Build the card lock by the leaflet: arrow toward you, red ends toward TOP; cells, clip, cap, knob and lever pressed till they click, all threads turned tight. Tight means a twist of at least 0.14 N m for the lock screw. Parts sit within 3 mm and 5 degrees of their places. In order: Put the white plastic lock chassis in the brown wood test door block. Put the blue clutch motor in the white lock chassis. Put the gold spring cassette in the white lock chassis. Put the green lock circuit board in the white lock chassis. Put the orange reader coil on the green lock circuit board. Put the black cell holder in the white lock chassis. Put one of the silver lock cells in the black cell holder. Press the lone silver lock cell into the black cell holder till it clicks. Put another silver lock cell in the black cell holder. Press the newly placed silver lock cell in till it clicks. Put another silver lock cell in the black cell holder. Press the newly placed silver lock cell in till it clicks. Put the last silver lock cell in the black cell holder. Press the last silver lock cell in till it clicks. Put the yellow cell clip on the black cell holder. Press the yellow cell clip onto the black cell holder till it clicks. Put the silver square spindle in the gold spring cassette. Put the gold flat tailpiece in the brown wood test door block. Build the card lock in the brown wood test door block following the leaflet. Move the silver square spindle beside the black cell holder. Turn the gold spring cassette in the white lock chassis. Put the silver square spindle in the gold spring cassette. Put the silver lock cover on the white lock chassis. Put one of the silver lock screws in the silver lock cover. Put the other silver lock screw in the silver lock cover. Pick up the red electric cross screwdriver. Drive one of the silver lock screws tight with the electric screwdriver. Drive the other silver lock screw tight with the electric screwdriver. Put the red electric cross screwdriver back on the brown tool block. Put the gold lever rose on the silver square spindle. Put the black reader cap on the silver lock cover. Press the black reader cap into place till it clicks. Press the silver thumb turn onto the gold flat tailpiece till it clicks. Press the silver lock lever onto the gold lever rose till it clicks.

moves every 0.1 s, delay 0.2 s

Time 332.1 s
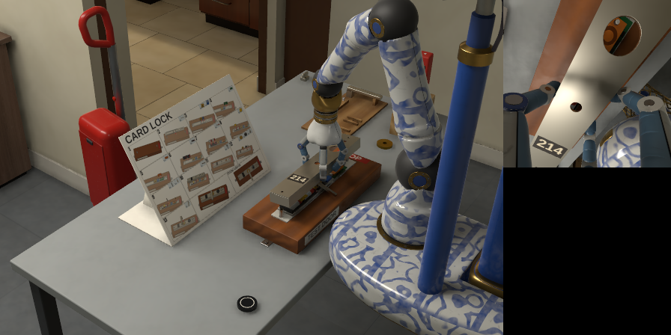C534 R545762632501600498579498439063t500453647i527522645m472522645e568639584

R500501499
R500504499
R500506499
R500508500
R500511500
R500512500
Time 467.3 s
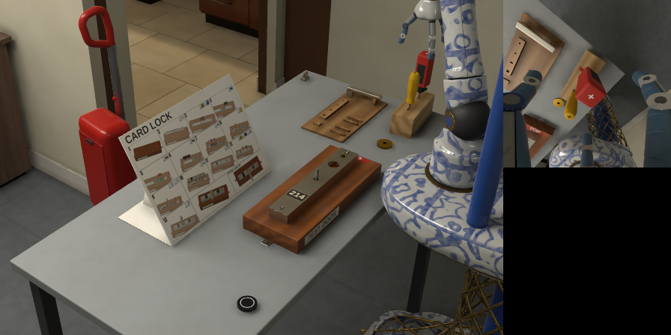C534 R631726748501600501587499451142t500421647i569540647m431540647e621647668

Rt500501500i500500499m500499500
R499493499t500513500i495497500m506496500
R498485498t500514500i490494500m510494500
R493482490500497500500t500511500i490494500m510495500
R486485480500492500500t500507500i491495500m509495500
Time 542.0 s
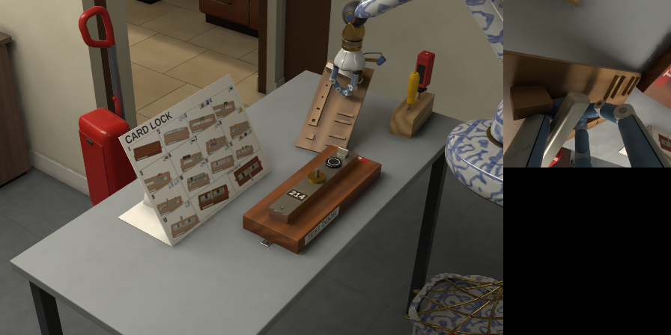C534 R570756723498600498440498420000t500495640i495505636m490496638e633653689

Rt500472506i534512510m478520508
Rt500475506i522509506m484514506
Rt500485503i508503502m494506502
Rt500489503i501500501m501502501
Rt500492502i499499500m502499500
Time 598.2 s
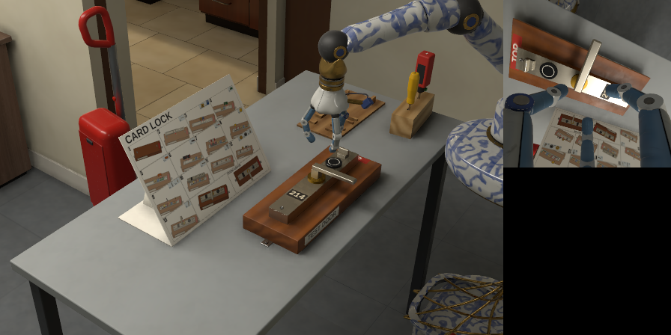C534 R545737628500600499430500429060t500462647i533519647m468519647e623663651

done
